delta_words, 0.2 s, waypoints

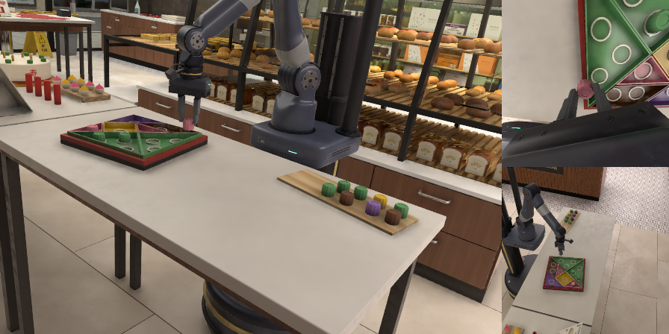R -145 347 1229, 1 100 0, -97 1 22, 31. Base. Camera 1269, 4 36 93, 99 -11 0

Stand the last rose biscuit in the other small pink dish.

R left 53 away 22 tipaway 0 close 5
